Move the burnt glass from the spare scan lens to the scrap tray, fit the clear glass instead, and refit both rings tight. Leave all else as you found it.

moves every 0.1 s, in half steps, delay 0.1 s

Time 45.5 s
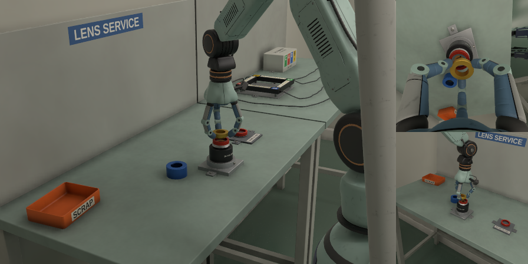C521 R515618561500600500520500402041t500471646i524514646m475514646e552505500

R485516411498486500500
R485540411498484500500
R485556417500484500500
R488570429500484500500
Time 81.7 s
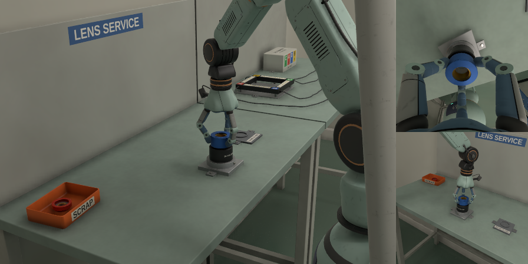C521 R516626566501600500600499500051t500465645i529516646m471516646e550510507

R500500500500534500500t500528488i457480473m542480473
hold
hold
Rt500522492i466484482m533484482
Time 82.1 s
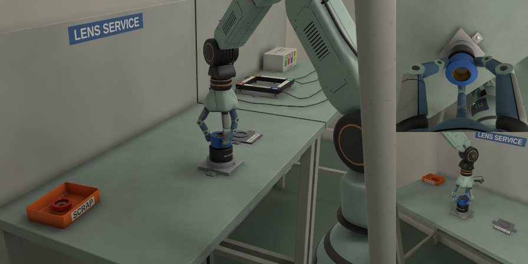C521 R516626566500600499596499471051t500465645i529516646m471516646e550510507

Rt500508498i487494496m513494496
R500500500502498500500t500499500i501500500m499500500
R500500500502494500500t500497500i502501500m498501500
R500502500500476500500t500495500i504502500m497502500
R498502500500450500500t500492501i508505500m492506500
R498500502500424500500
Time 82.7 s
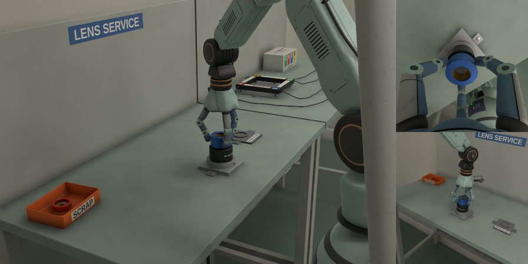C521 R516626566500600500599499484060t500461645i533518646m468518646e550510507

R500498500500406500500t500497501i504503500m495504500
R500500500500398500500m499501500
R500500500500398500500
R500500500500396500500
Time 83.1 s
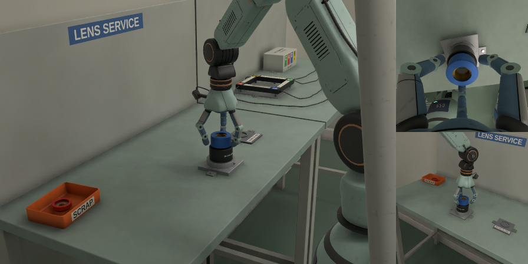C521 R516626566500600500585500552072t500456647i538522646m462522646e550510507

R500500500500396498500
R500500500502398498500
R498500500500396500500
R500500500500396500500
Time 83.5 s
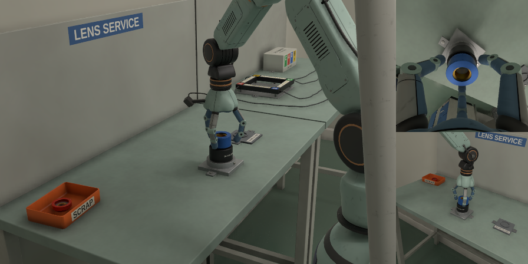C521 R515626566500600500523500597071t500456647i538522646m462522646e550510507

R500500502500398500500
R500500500500396498500
R500500500500396498500
R500500500500396500500
